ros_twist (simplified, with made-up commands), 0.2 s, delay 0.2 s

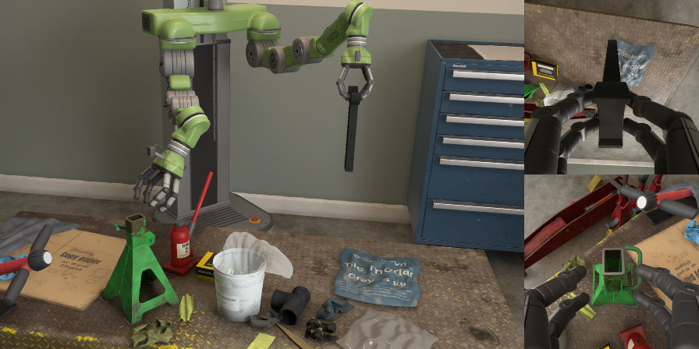R 627 -607 306, 7 -61 -79, -99 -11 0, 56, tips 19 -36 147, 18 36 147, -18 36 146, -18 -36 146. L 735 57 534, 26 -20 -94, 64 77 1, 23, tips 19 19 146, 18 -20 146, -18 -20 146, -18 19 146. Camera 1984 -1276 1008, -73 57 -38, 61 79 2

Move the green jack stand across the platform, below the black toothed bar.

right_twist: {linear: {x: 0.006, y: -0.070, z: -0.088}, angular: {x: 0.00, y: 0.00, z: 0.00}}
right_gripper: {position: 0.056}
right_thumb: {thumb_x: 0.000, thumb_y: 0.000, thumb_z: 0.000}
right_index: {index_x: 0.000, index_y: 0.000, index_z: 0.000}
right_middle: {middle_x: 0.000, middle_y: 0.000, middle_z: 0.000}
right_ring: {ring_x: 0.000, ring_y: 0.000, ring_z: 0.000}
left_twist: {linear: {x: 0.000, y: 0.000, z: 0.000}, angular: {x: 0.00, y: 0.00, z: 0.00}}
left_gripper: {position: 0.008}
left_thumb: {thumb_x: 0.000, thumb_y: 0.000, thumb_z: 0.000}
left_index: {index_x: 0.000, index_y: 0.000, index_z: 0.000}
left_middle: {middle_x: 0.000, middle_y: 0.000, middle_z: 0.000}
left_ring: {ring_x: 0.000, ring_y: 0.000, ring_z: 0.000}
